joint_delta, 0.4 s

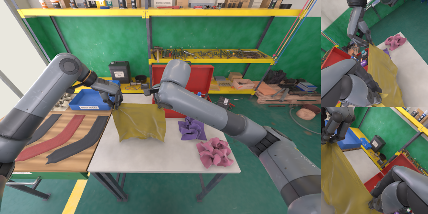R joints 55 35 -45 120 41 -95 54, 543 7 1105, 0 0 -100, 94 33 0, 0, tips 15 43 124, 24 51 125, 6 50 124, -14 43 57. L joints 36 57 -11 112 93 -90 -28, 537 205 1104, 1 1 -100, -27 96 1, 0, tips 16 -39 125, 24 -52 125, 6 -50 124, -14 -43 56. Torso joints 700. Base. Head 0 42. Camera 134 0 1461, 74 0 -67, 0 -100 0

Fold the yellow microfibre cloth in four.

R482501483468486553466500t507536480i498479490m500484490r500500500 L485486477484459535484500t507459479i498523489m500517489r500500500 B500500500 E499500
